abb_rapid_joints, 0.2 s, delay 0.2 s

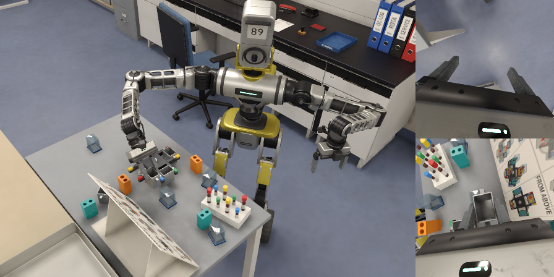R joints 92 69 -96 93 -67 56 -41, 515 -290 151, 34 50 -80, 84 -54 1, 40. L joints -6 82 21 128 -87 106 -116, 299 370 173, 0 0 -100, -46 89 0, 110. Torso joints 381. Base. Camera 1452 187 1202, -74 -20 -64, -27 96 2
T_ROB_R: MoveAbsJ [91.8,69.2,-95.5,93.3,-66.6,55.6,-41.1], vmax, fine, tool0;
T_ROB_R: g_MoveTo 39.6;
T_ROB_L: MoveAbsJ [-5.6,82.0,20.5,127.9,-87.2,106.5,-116.1], vmax, fine, tool0;
T_ROB_L: g_MoveTo 110.0;
Set_torso [381.3];
Set_base [0.0,0.0,0.0];

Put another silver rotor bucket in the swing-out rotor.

T_ROB_R: MoveAbsJ [90.7,82.4,-92.6,94.4,-60.7,63.6,-53.9], vmax, fine, tool0;
T_ROB_R: g_MoveTo 33.6;
Set_base [-0.1,0.0,0.0];
